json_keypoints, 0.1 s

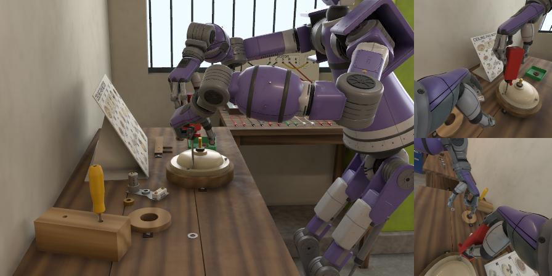R 535 123 241, -4 6 -100, 63 78 2, 34, tips 31 12 124, 28 62 126, 6 61 123, -10 43 55. L 517 259 188, -25 -43 -87, -88 48 1, 48, tips 15 -4 124, 15 -89 125, 6 -43 74, -10 -40 66. Base. Camera 574 1307 509, -8 -95 -29, -100 8 1
{"right": {"points": [540.0, 115.9, 360.5, 517.6, 102.2, 240.3, 551.8, 144.4, 241.4], "thumb": [31.1, 12.4, 123.8], "index": [28.1, 62.5, 125.6], "middle": [6.3, 61.0, 122.7], "ring": [-10.2, 42.9, 55.3]}, "left": {"points": [547.1, 311.3, 292.1, 487.9, 275.5, 188.4, 547.0, 242.9, 187.9], "thumb": [14.9, -3.9, 124.5], "index": [15.2, -89.3, 125.4], "middle": [6.3, -43.4, 73.9], "ring": [-9.9, -40.4, 65.7]}, "base": [0.0, 0.0, 0.000]}

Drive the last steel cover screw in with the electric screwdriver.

{"right": {"points": [540.5, 115.2, 362.4, 521.5, 107.5, 242.6, 547.3, 137.2, 243.0], "thumb": [27.5, 57.3, 110.4], "index": [19.8, 38.2, 114.7], "middle": [5.3, 49.4, 117.0], "ring": [-10.2, 42.9, 55.4]}, "left": {"points": [546.3, 311.1, 291.1, 487.0, 275.2, 187.5, 546.2, 242.7, 186.9], "thumb": [14.9, -4.6, 124.5], "index": [15.2, -88.7, 125.3], "middle": [6.3, -43.5, 74.0], "ring": [-9.9, -40.4, 65.3]}, "base": [0.0, 0.1, 0.000]}
